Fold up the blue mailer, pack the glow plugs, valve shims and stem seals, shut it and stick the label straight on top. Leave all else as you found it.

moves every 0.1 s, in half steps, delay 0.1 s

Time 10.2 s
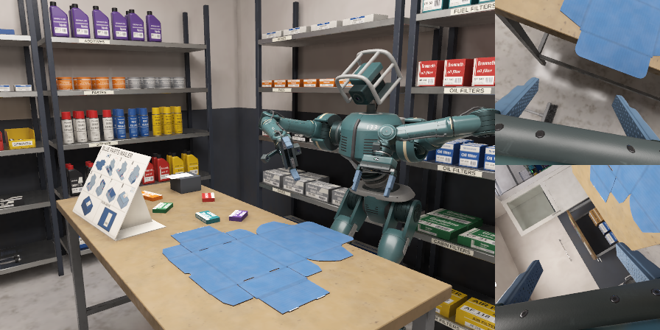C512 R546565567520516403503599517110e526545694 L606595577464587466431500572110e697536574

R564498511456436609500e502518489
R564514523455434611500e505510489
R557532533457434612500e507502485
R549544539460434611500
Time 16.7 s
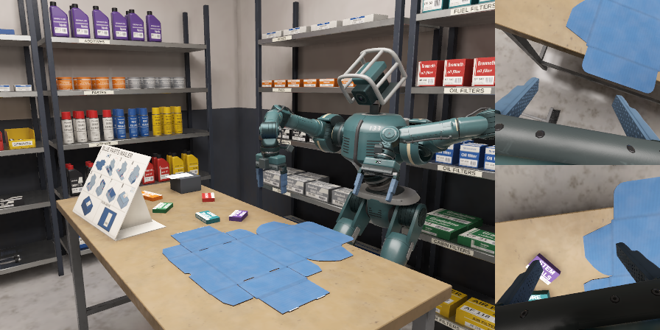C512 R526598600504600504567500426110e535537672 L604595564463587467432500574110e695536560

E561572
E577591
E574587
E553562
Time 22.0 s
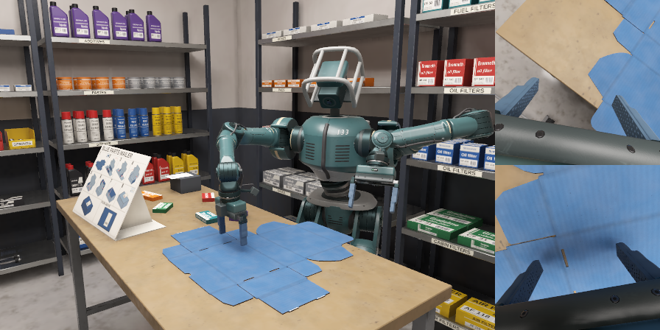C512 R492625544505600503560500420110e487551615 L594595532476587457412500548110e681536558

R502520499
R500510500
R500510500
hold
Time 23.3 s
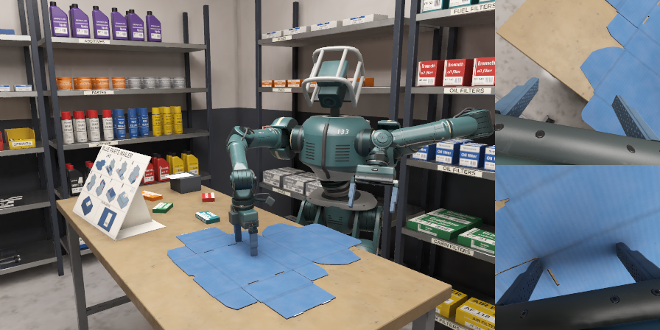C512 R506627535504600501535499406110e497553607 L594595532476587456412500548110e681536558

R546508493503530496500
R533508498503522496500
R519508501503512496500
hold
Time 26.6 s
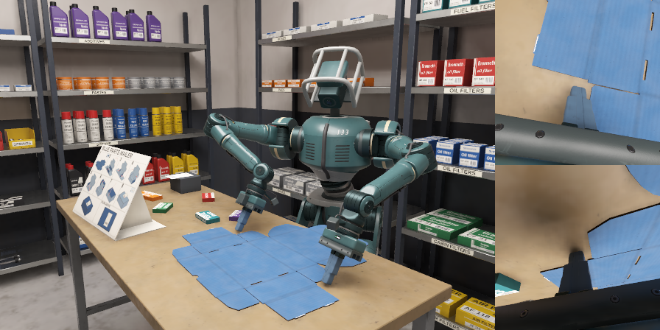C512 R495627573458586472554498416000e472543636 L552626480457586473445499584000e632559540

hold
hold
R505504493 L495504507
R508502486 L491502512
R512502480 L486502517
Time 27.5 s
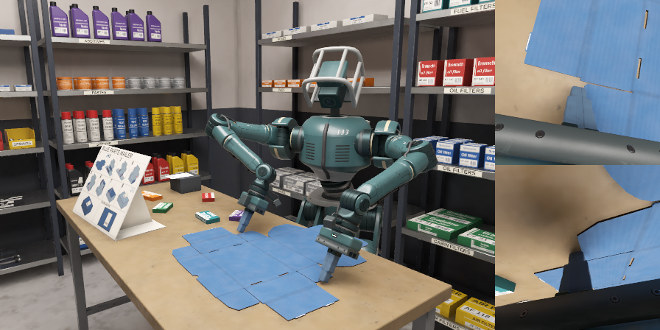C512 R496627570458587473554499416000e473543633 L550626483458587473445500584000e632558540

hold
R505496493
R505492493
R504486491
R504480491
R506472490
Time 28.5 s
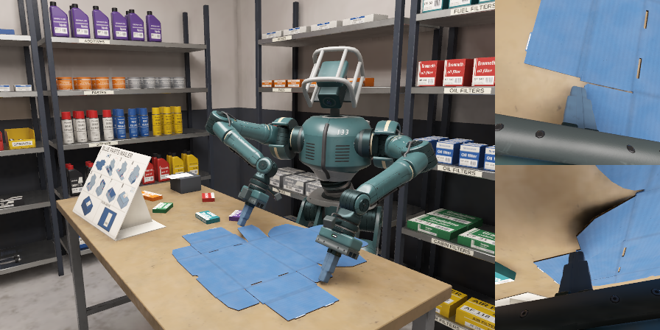C512 R497619568458587473553499415000e475538633 L550626483458586473445500583000e631558540

R521466468494498497500
R524474464490498494500 L496502502
R526482461486498492500
R530494454485498490500
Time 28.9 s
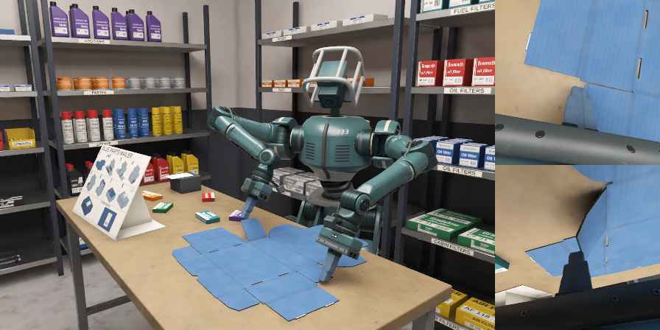C512 R501611563460586469554494416000e477535631 L550626483458586473445499584000e631558540

R528500451484500488500
R531512449479500486500
R533526448476500486500
R530540454480498488500
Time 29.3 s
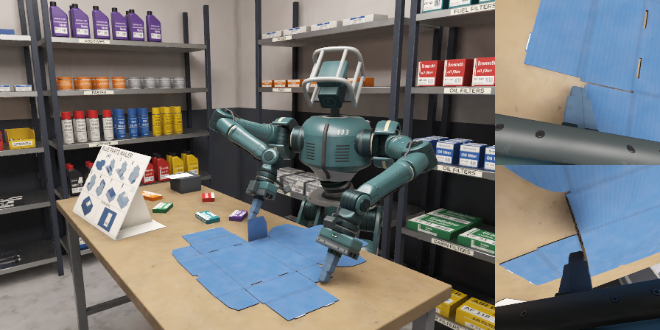C512 R508613552468585457553479418000e478540627 L550626483458587473445499584000e631558540

R523548462483498489500
R517550473489500492500
R511546483493500495500
R506532490
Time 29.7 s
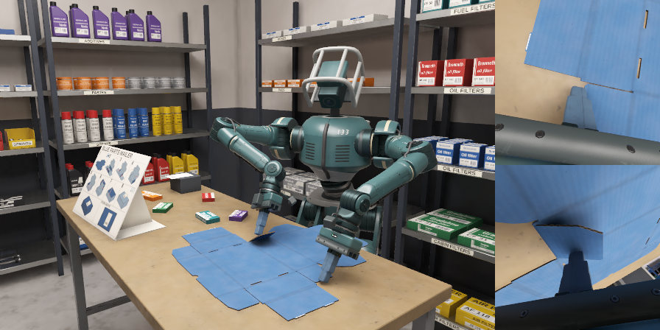C512 R513622545474582449551467421000e479548623 L550626483458587473445499584000e631558540

R503520496 L498502501
L496502505
L491502509
L492500511
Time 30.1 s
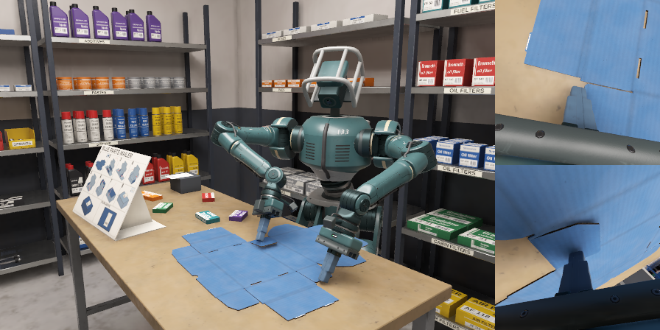C512 R513625544474581447551465421000e479549622 L550626483458586473445499584000e631558540

R501512497 L491496509
L491490509
L491484509
L490478510
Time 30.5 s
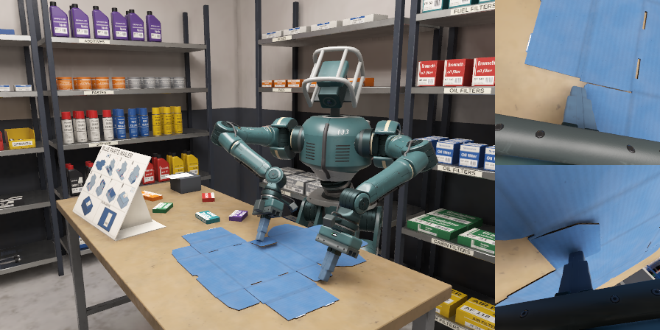C512 R513625544474581448551466421000e480549622 L550625483458586472445500583000e632556540

L489472513
L486466517
L484464520
L479464525504502503500
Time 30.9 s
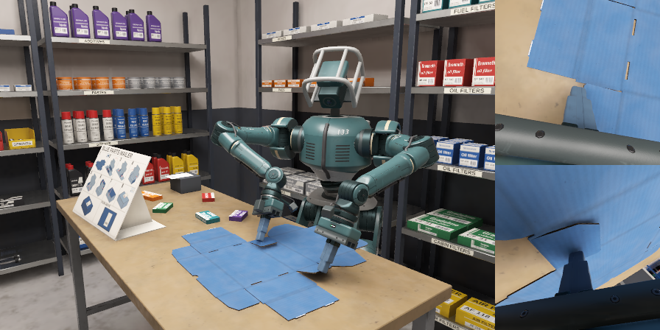C512 R513625544474581448551466421000e480549622 L549618485458586472445500584000e633552540

L478468530507502505500
L474476535510502506500
L473486538513500507500
L468498542516500509500
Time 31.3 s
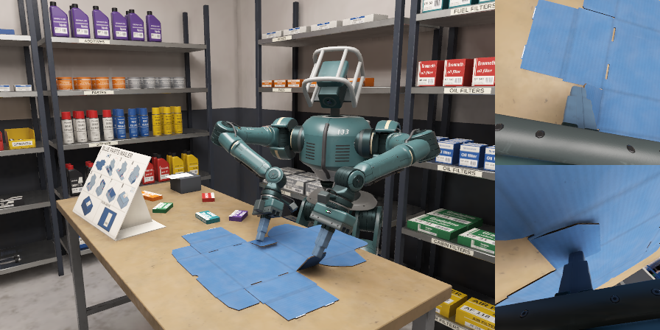C512 R513625544474581447551466421000e480549622 L546611491455586476446495584000e633549541

L466508546517500511500
L465514549521500514500
L466528551522500515500
L469544544521500514500
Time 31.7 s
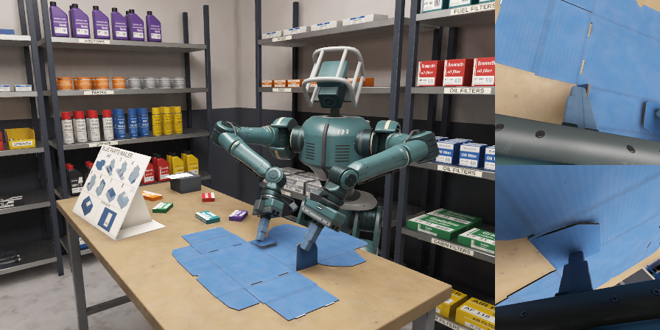C512 R513625544474581447551465421000e480549622 L538612501448585488446479582000e633553540

L476552536517500511500
L482552526511502508500
L489546517507502505500
L493532508
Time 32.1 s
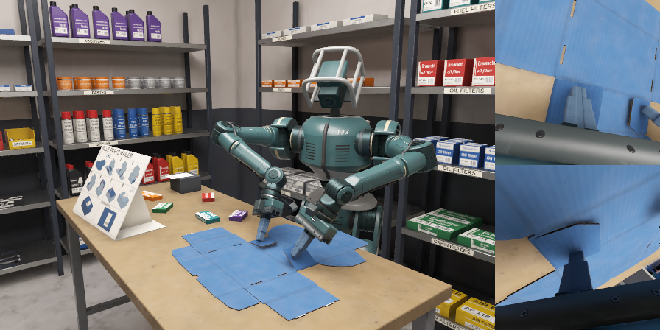C512 R513625544474581447551465421000e480549622 L534622508442582497449467579000e632560540

L496522502
hold
hold
hold
R497490504505500502536 L503488494497500495500
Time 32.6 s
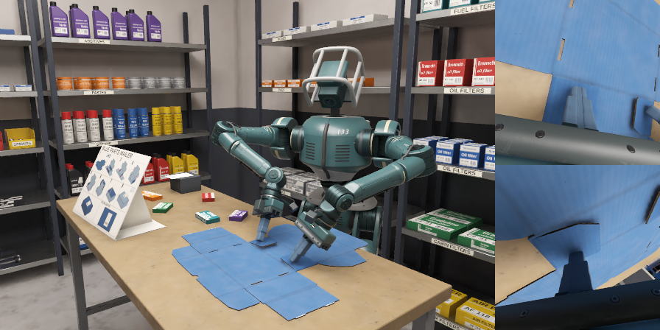C512 R513625544474581447551465421000e480549622 L534624509441581497449466579000e632561540

R492466514509500504500 L510458481491500491500e501456502
R483434527514500508500e499444519 L523418462483500489500
R477416538518500508500 L535398456479498486500
R474420539525498500500 L562408468481490485500
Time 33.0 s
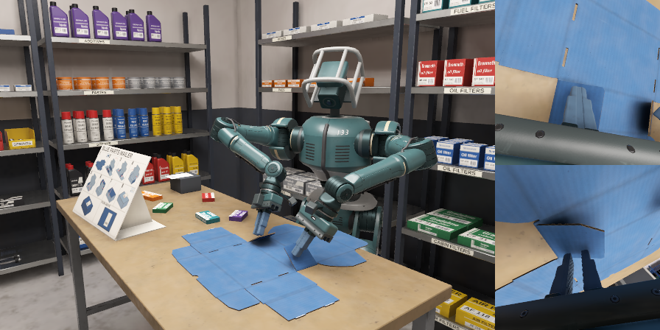C512 R511615548470583453553474419023e479539626 L537613504446584490447476582000e633550541

R475436537533496489500 L589432492483484486500
R485460527534494475500 L607458521487478489500
R494482515534492463500 L613478541491474491500
R497498506535492456500 L616488550494470494500
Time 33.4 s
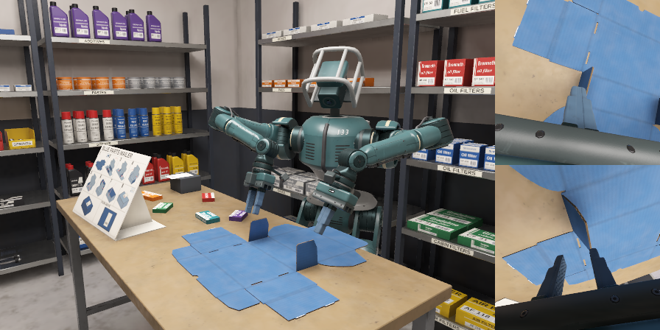C512 R507604555482594472553486417036e476536632 L556600504456586474436490576000e651537545

R501502502534494454500 L618490554496470493500
R504504503532494455500 L618490554496472493500e604504536
R505504502531492456500 L615488551496472493500e601520538
R503502501527494458500 L603490546495474496500e586522540
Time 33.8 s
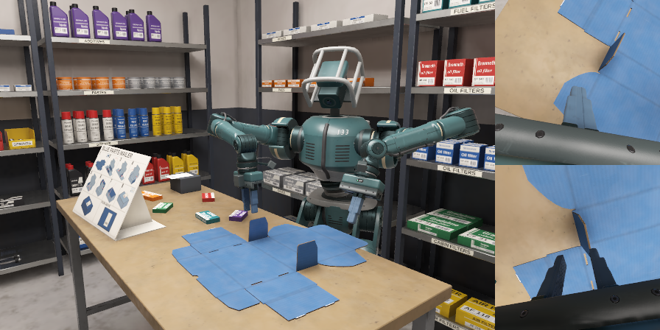C512 R507604555515599496553489416036e476544628 L581597515467587463421496561000e673536553

R503500501524494464500 L588490541495478496500
R503500501518496474500 L565494531498484496500
R503500501511498483500 L543498520500490496500e534528516
R500500500 L521500509
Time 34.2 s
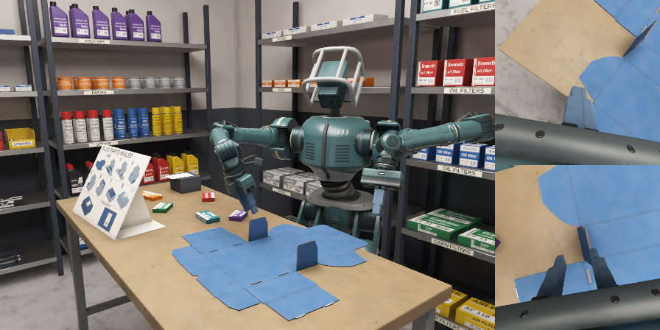C512 R507603555538592513554489416036e479550623 L597595523474586456413499549000e686541559

hold
L500500500
hold
R501502497503500501500
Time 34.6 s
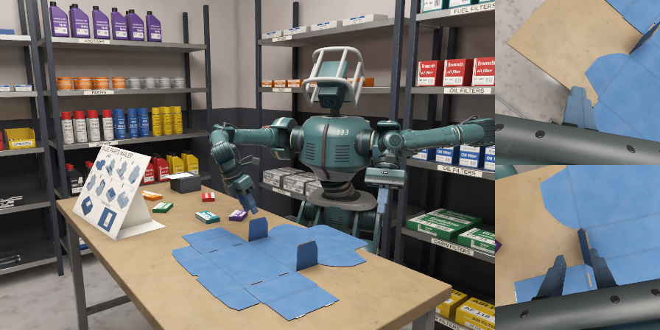C512 R507603555539591513554489416036e479551623 L599595524476587456413500549000e686542559

R506506490513500507500 L500500500500498500500
R515514482524500514500
R525530484527500517500
R528546494524500514500
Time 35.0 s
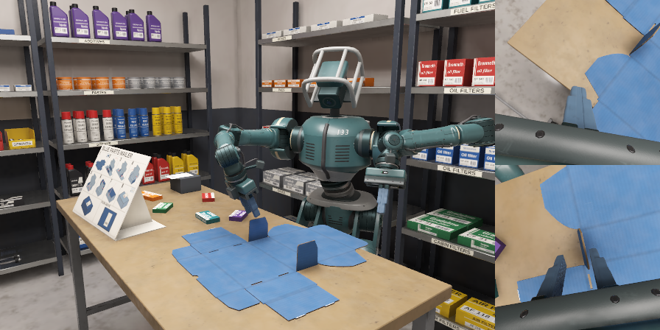C512 R510607552532591526554505416036e488552613 L599595524476587456412500548000e686542559

R523554505514498508500
R516550512
R511538512
R508524510
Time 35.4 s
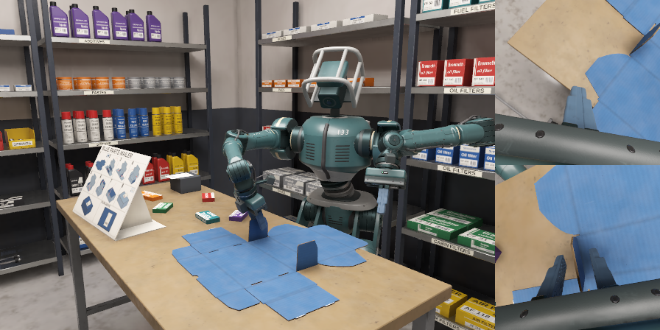C512 R514617554528590532554512417036e491556611 L599595524476587456412500548000e686542559

R505512504
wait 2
R500500500
R500500500500500500464
hold
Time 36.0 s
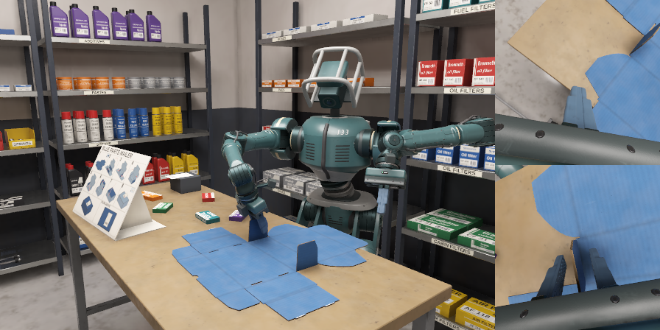C512 R515618555529590532554512417035e490557611 L599595524476587456412500548000e686542559

hold
hold
hold
hold
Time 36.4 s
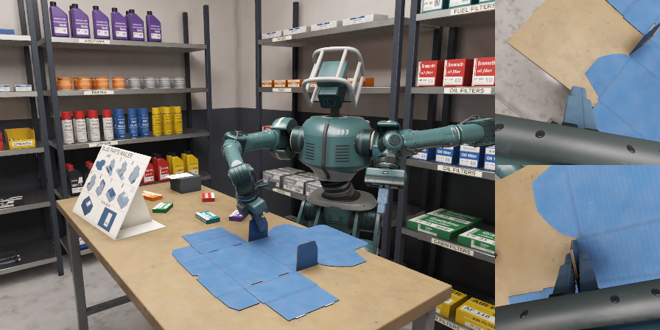C512 R515618555529590532554512417003e490557611 L599595524476587456412500548000e686542559

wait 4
R502500499500502500500
R513500495499510498500
R529500491496520497500
R546500484492528498500e490488510
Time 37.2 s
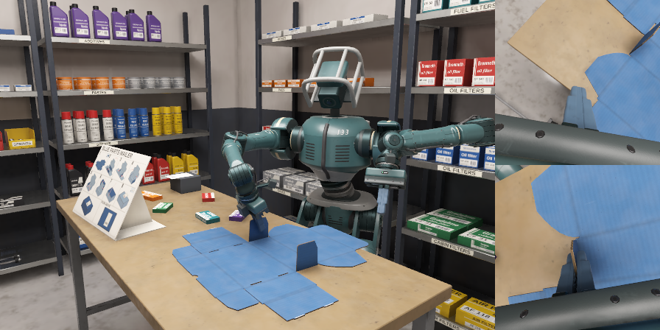C512 R517618554530590530550511414002e489557612 L599595524476587456412500548000e686542559

R556500478488536495500
R561500474485540494500
R563502470486540496500
R561502466492538498500
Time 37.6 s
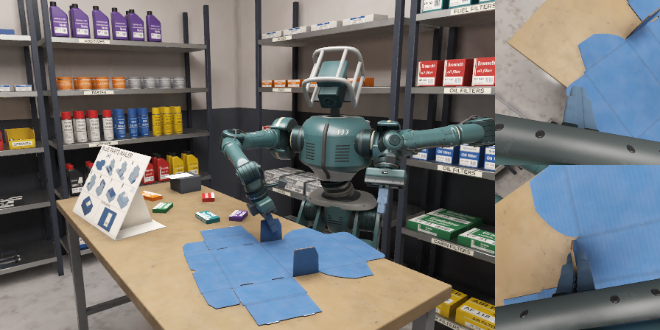C512 R529618550539591513526502404002e487555614 L599595524476587456412500548000e686542559

R560502467497538499500
R552502469500540500500
R545502473500540500500
R542502472498540501500
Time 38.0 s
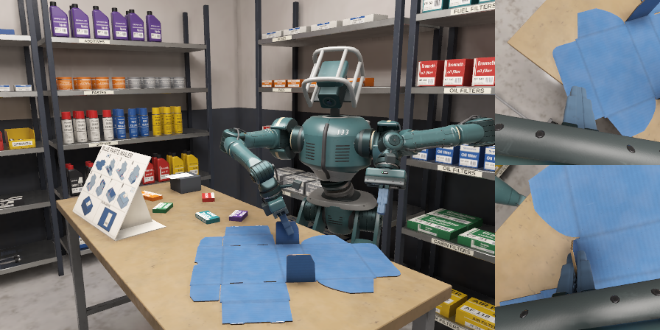C512 R540618543542591500498501400002e490554612 L599595524476587456412500548000e686542559

R539502472498540501500
R536502469500538500500
R532502467500538500500e527482483
R530500463500540500500
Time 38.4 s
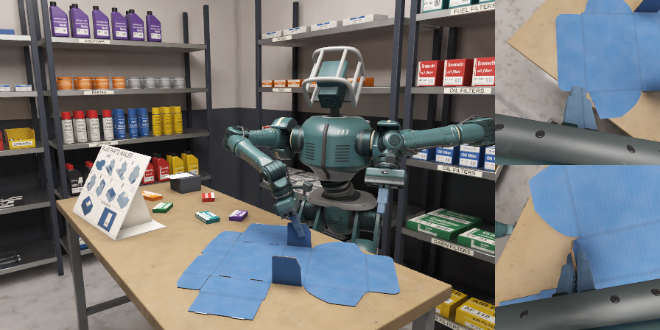C512 R548618537540591487469500405002e494551609 L599595524476587456412500548000e686542559

R527500462500540500500
R524500460498540501500
R520500457498540501500
R517500456500540500500
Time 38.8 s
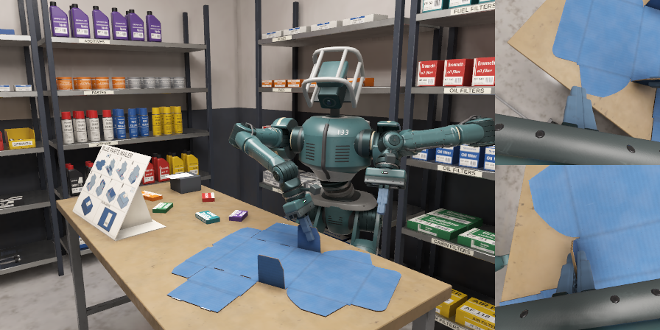C512 R554618529534591476443500418002e501548605 L599595524476587456412500548000e686542559

R514500456500540500500
R508500457502540499500
R504500457503540496500
R499500457501540493500
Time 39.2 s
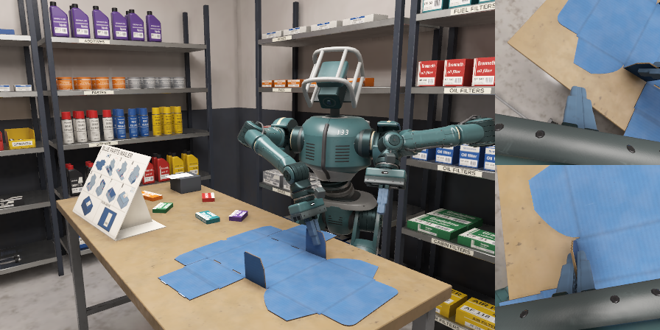C512 R557618520527591468422501438002e510547601 L599595524476587456412500548000e686542559

R495498457500540491500
R489496458497540490500
R487496459495538487500
R484496463493538488500
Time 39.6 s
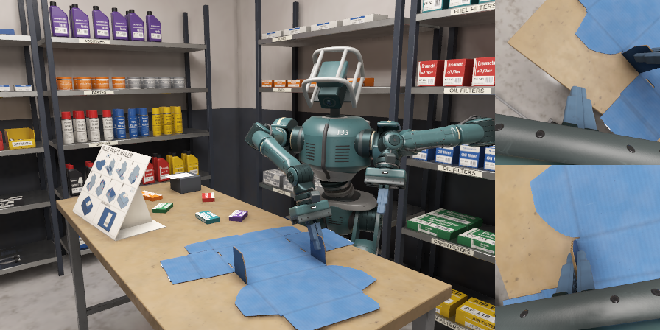C512 R555618511522589461407507463002e515549599 L599595524476587456412500548000e686542559

R480496463491540487500
R476496465489538488500
R474496469489538488500
R474496469487538489500e500500500
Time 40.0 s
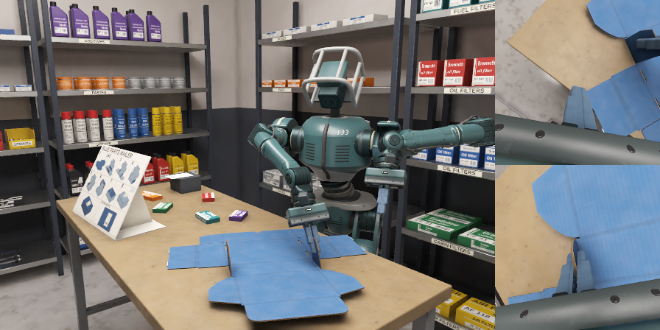C512 R551617503518585451402515490002e516549599 L599595524476587456412500548000e686542559

R472496470486538492500e496506502
R470496471485538493500e496510500
R469496472485538494500e503512496
R467498473489540497500e513514495
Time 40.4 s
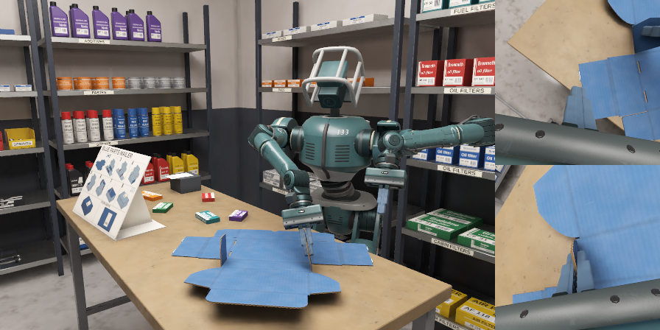C512 R545616497508579440404521516002e516551598 L599595524476587456412500548000e686542559

R469498473490540499500e519518494
R474498478491534500500e525514491
R480500484494524501500e519514494
R488500491496514502500e511512496
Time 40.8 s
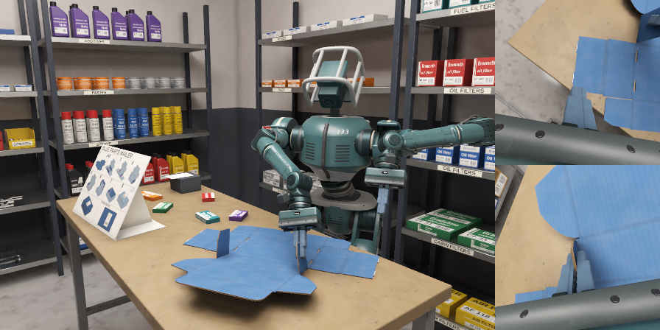C512 R539616493493576436411524538002e520555597 L599595524476587456412500548000e686542559

R494500494
hold
hold
hold
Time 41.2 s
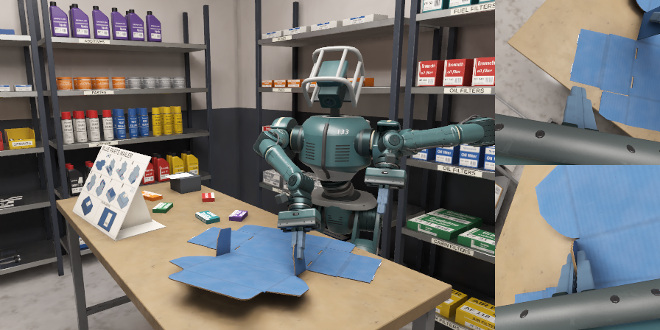C512 R538616492490576436412524542002e521556597 L599595524476587456412500548000e686542559

R501500497498500501518
hold
R500500500
hold
R499494503
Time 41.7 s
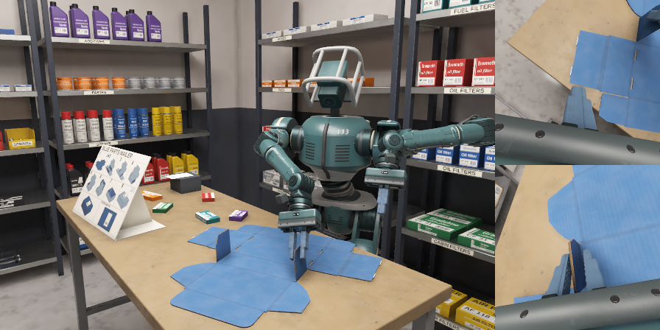C512 R538616492490576436412524541020e521556597 L599595524476587456412500548000e686542559

R503476519 L496504502
R502454542 L492510502
R493438570504502503500 L486514503
R483438594509502504500 L482518505501500502500
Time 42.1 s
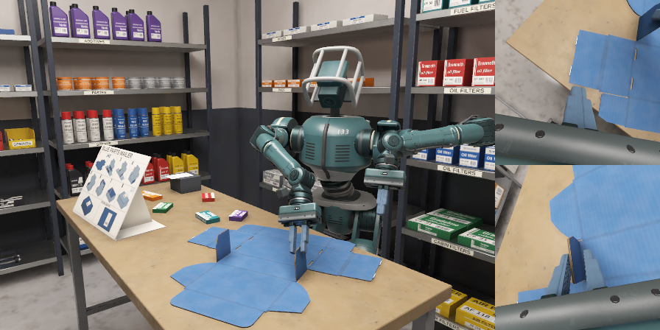C512 R538609498490576436412523542020e513544601 L598597524476587456412500548000e684541558

R466454610515502507500 L482518505
R452474617522504511500 L482518505
R444486622525504512500e449436560 L481518503
R443490620524504510500 L484520504
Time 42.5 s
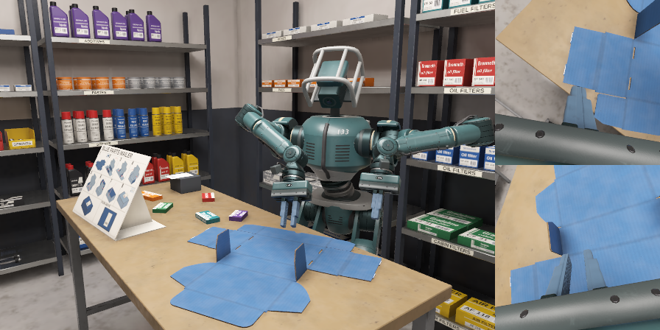C512 R530601521483582445412513546020e501527613 L594601525476587456412499548000e681541555

R437494619518502508500 L485520506
R432502613515502506500 L484520504
R427512608 L486520503501502502500
R423518606e418510588 L488522502
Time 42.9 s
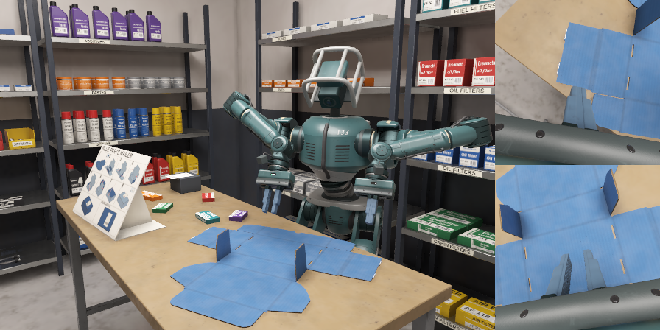C512 R517600545478586455412503548020e488520628 L590605526475587457412499548000e677542553

R424520603e408538598 L490524503
R424520603e408562607 L492526502
R423520601e421564618 L496524500
R428522597e438568620 L500524500
